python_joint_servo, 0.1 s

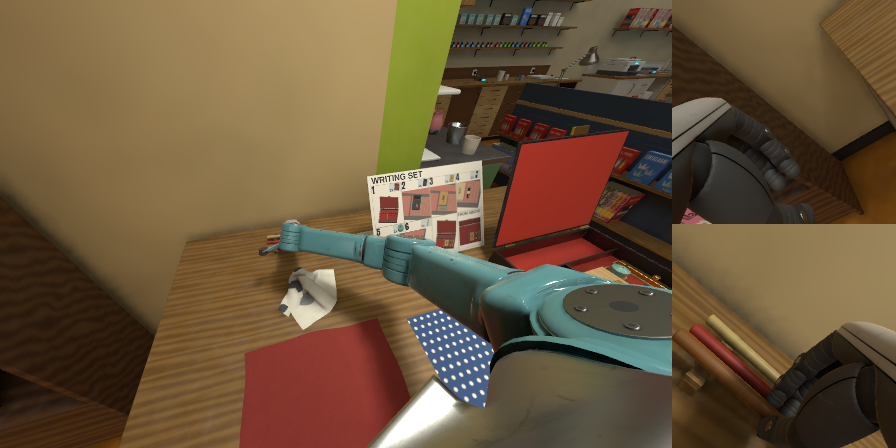R joints 60 24 -63 64 5 -62 76, 683 -258 834, 23 -11 -97, 87 -42 26, 7, tips 16 36 124, 21 59 125, 5 58 125. L joints 44 94 -41 132 66 -55 41, 415 359 1005, 1 0 -100, -99 13 -1, 23, tips 15 -28 124, 21 -66 125, 4 -66 125. Torso joints 309. Base. Head -36 39. Camera 137 -50 1376, 63 -45 -63, -58 -81 0
right.servo_j([1.043, 0.419, -1.106, 1.120, 0.093, -1.088, 1.332])
right.gripper.move(0.007)
right.move_thumb(0.016, 0.036, 0.124)
right.move_index(0.021, 0.059, 0.125)
right.move_middle(0.005, 0.058, 0.125)
left.servo_j([0.769, 1.642, -0.710, 2.308, 1.159, -0.953, 0.712])
left.gripper.move(0.023)
left.move_thumb(0.015, -0.028, 0.124)
left.move_index(0.021, -0.066, 0.125)
left.move_middle(0.004, -0.066, 0.125)
torso.move(0.309)
base.move(0.000, 0.000, 0.000)
head.move(-0.620, 0.680)

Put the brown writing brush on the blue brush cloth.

right.servo_j([1.054, 0.435, -1.095, 1.165, 0.110, -1.128, 1.312])
right.gripper.move(0.000)
right.move_thumb(0.016, 0.048, 0.120)
right.move_index(0.020, 0.052, 0.122)
right.move_middle(0.004, 0.053, 0.123)
left.move_thumb(0.014, -0.028, 0.124)
left.move_middle(0.003, -0.066, 0.125)
head.move(-0.617, 0.681)
